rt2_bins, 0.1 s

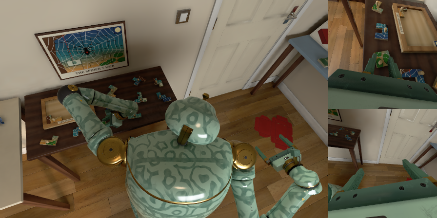R 180 -446 250, 89 17 -43, 36 -85 40, 110. L 359 359 51, -9 72 -68, 99 12 0, 32. Base. Camera -129 121 1035, 51 -9 -85, -1 -100 9

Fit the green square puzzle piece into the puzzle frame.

0 128 128 128 128 128 128 0 128 128 126 128 128 128 182 128 128 128
